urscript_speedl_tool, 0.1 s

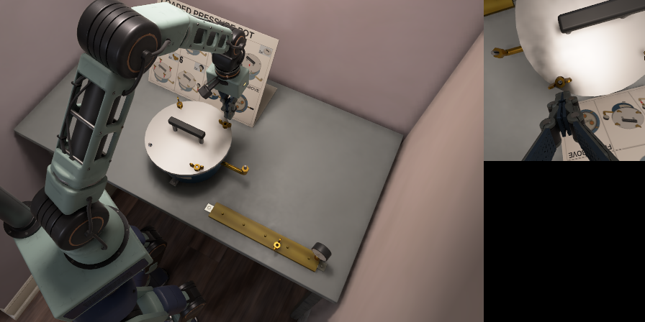R -34 913 655, 0 100 0, -88 0 47, 0. Camera 1072, 0 88 48, 100 0 0

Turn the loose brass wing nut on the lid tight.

speedl(in_tool([0.013, -0.018, 0.000, 0.00, 0.00, 0.00]), a=5)
rq_move(255)
